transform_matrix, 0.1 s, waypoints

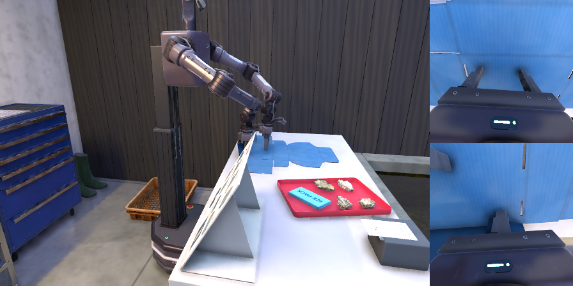R 381 -60 815, 0 0 -100, 11 -99 0, 0. L 472 75 820, 0 0 -100, 5 -100 0, 81. Base. Camera 653 -1456 1342, -29 90 -31, 95 30 -2
right matrix: 0.993 0.115 -0.002 0.381 0.115 -0.993 0.002 -0.060 -0.002 -0.003 -1.000 0.815; gripper: 0.000
left matrix: 0.999 0.045 -0.005 0.472 0.045 -0.999 0.000 0.075 -0.005 -0.001 -1.000 0.820; gripper: 0.081
base: 0.000 0.000 0.000

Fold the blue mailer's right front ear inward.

right matrix: 0.993 0.115 0.000 0.381 0.115 -0.993 0.004 -0.060 0.000 -0.004 -1.000 0.812
left matrix: 0.999 0.052 -0.001 0.475 0.052 -0.999 -0.003 0.092 -0.001 0.003 -1.000 0.833; gripper: 0.049
base: 0.000 0.000 0.001
